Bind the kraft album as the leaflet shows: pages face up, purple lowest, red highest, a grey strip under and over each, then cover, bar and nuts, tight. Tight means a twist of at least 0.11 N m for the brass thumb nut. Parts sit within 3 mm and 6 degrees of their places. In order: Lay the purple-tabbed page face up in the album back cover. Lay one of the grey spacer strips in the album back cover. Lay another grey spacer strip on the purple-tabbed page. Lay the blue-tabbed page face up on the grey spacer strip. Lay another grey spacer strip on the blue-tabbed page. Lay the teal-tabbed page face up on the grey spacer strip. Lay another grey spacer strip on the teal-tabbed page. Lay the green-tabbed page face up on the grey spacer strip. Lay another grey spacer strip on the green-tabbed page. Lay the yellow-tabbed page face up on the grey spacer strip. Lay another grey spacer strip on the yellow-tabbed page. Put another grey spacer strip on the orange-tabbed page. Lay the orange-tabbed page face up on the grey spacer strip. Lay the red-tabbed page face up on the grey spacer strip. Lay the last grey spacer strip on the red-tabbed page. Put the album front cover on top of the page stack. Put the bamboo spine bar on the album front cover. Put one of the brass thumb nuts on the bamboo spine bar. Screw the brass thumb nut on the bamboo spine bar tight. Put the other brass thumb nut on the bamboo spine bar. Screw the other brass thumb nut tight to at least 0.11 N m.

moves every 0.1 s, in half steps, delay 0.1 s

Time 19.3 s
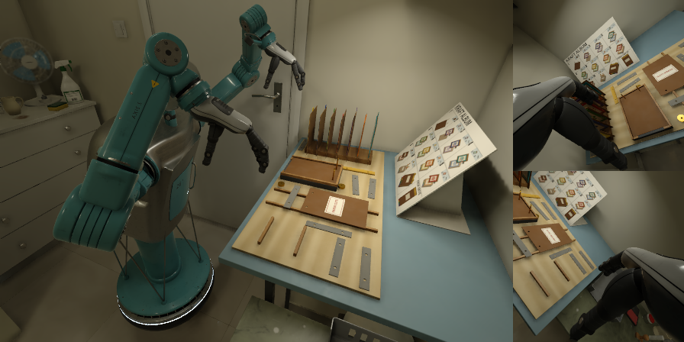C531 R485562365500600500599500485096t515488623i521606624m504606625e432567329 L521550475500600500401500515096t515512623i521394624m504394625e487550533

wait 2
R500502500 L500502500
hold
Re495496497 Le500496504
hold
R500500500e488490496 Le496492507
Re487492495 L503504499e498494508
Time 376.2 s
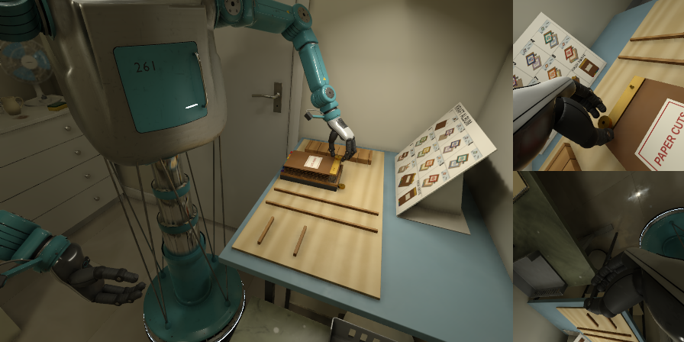C531 R440604324600502496498600504024t515527624i521567625m505566625e351520324 L574610459500600499422500562029t515475624i524431625m506431625e533504513

L499500502501384498500
L500500500500384500500
L502500501502386501500
L503500499503390499500
L503500499503396499500
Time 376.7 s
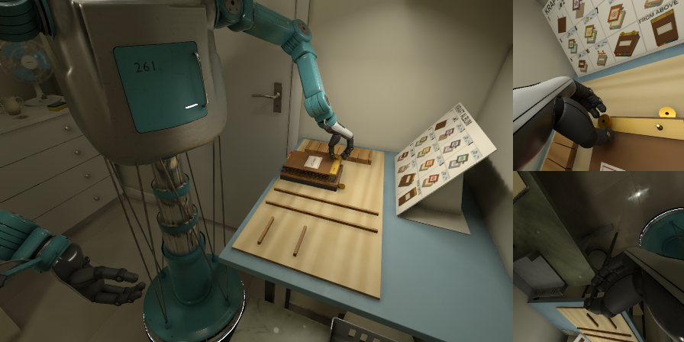C531 R439604324600502496498600504024t515527624i521567625m505566625e351520324 L573610460499600500406499465029t515475624i524431625m506431625e533516508

L501500498501408498500
L501500498501426498500
L503500499500446500500
L503502499500466500500
L503502499500482500500
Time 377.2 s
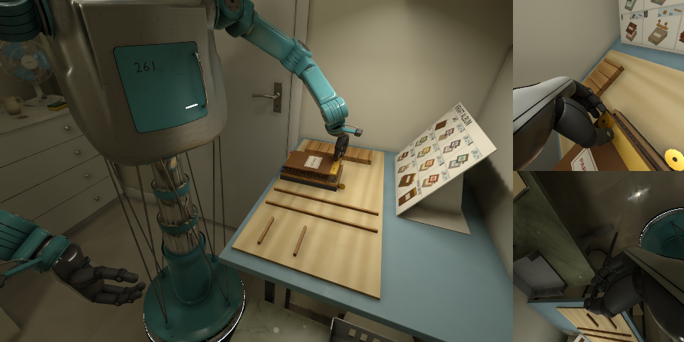C531 R439604324600502496498600504024t515527624i521567625m505566625e351520324 L574610460500600500449499414029t515475624i524431625m506431625e533529498

hold
L500500500
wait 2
Lt500497500i500502500m500503500
Lt500495500i500504500m500505500
Lm500505500
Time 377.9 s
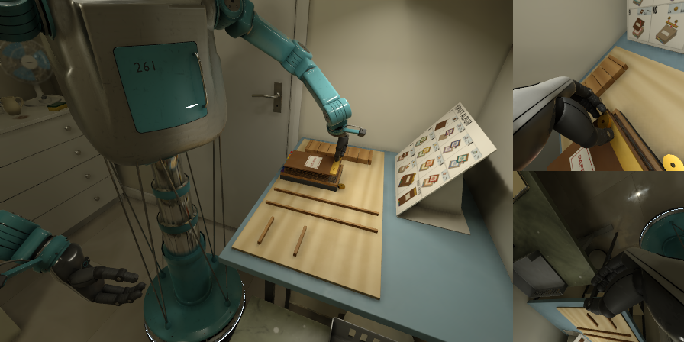C531 R439604324600502496498600504024t515527624i521567625m505566625e351520324 L574610460500600500453500412027t515474624i524432625m506432625e533531496

Lt500496500i500504500m500505500
Lt500501500i500504500m500505500
Li500504500m501500500
Li500504500
Li500505500m500499499
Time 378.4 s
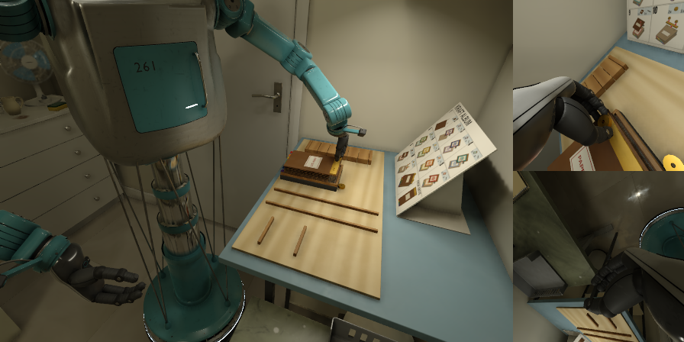C531 R440604324600502496498600504024t515527624i521567625m505566625e351520324 L574610460500600500453500412020t515472624i524438625m506437626e533531496

Lt501497499i500501499m500503499
Lt501492499i499502499m499505499
Lt501495499i499501499m500504499
L498500499500506500500t500495499
L498500499500516500500t500495499i500503499
L500500500500528500500t500494499m500504499
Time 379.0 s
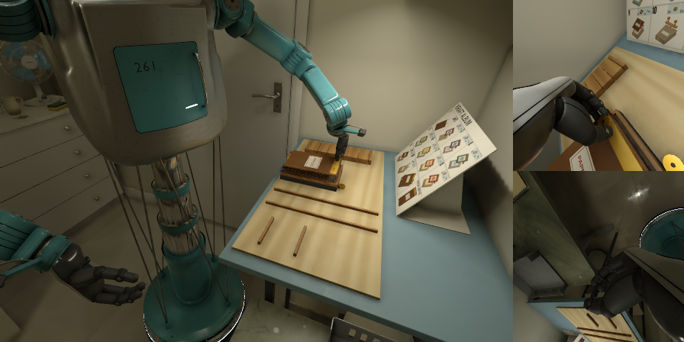C531 R440604324600502496498600504024t515527624i521567625m505566625e351520324 L574610460500600500452500412018t515471624i524438625m507437625e533531496

L500500500500542500500i499504499
L500500500500558500500
L500500500500572500500i499503499e503452538
L500500500500584500500
L500500500500592500500
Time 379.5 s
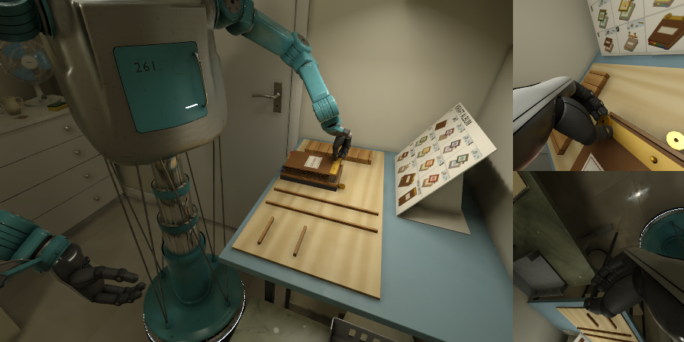C531 R440604324600502496498600504024t515527624i521567625m505566625e351520324 L574610460500600500420500440017t516471624i524439625m507438625e533524503

L498500499500596500500t499493498m499504498
L498500499500596500500t499492498m499505498
L500500500499596502500t499491497i500504499
L500500500497596501500
L500498500497596501500
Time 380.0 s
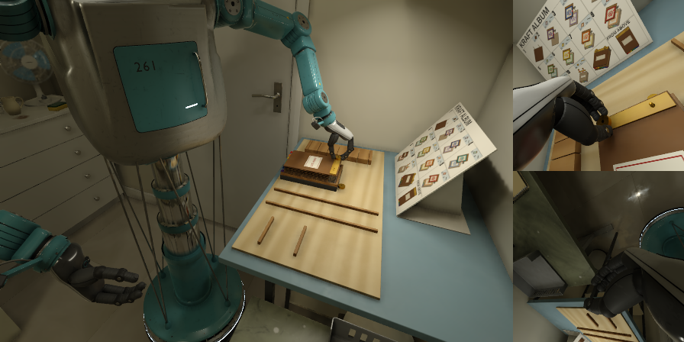C531 R440604324600502496498600504024t515527624i521567625m505566625e351520324 L574610459500600501402500521017t516470624i524439625m506438625e533509512

L500498500500596500500
L500500500500596500500
L500500500500596500500
L502500501499596502500
L502500501499596502500
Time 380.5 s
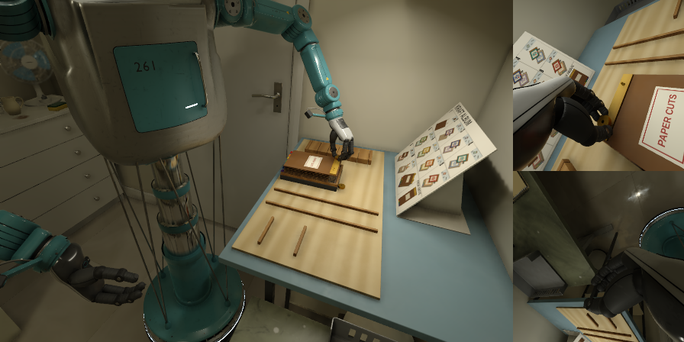C531 R439604324600502496498600504024t515527624i521567625m505566625e351520324 L573610460501600501461500592017t515470624i524439625m506438625e533507512

L502498501499596502500e504556471
L500500500500596500500
L500500500500596500500
L500500500502594501500
L500500500502586501500t498492498m500506497
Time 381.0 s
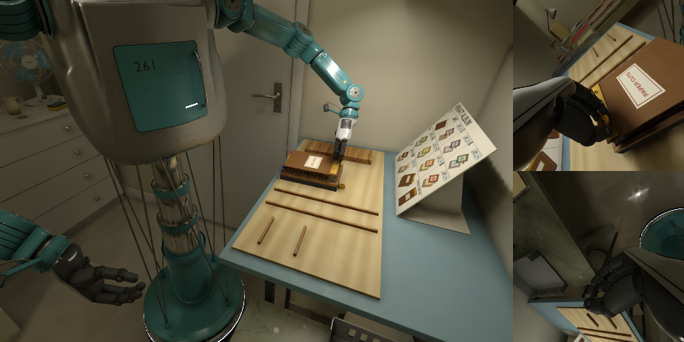C531 R439604324600502496498600504024t515527624i521567625m505566625e351520324 L573610460501600500538500593017t515470624i524439625m506438625e535519503

L501500498502576501500
L501500498502564501500
L501498498500550500500t498493498i499503499m500505498
L501498498500532500500t499491498m500506498
L501500498500520500500
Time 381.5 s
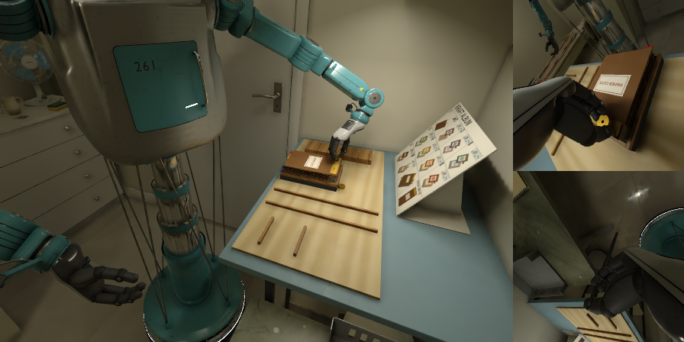C531 R440604324600502496498600504024t515527624i521567625m505566625e351520324 L573610460500600500587500549017t515470624i524439625m506438625e539526484

Lt498495499i500502500m500505499
hold
Lm500505498
L500500500i499502499
hold
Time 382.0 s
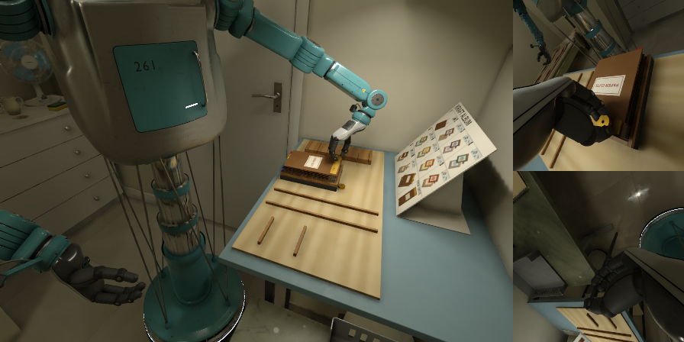C531 R439604324600502496498600504024t515527624i521567625m505566625e351520324 L573610460500600500590500544017t514471624i524439625m506438625e539527482

Lm500504498
L501500498500496500500t499497499i500501500m500502499
L501500498500488500500t500501500i501500500m500500501
L500500500500472500500i500499500m500499500
L500500500500454500500t500502500i500498500m500498500
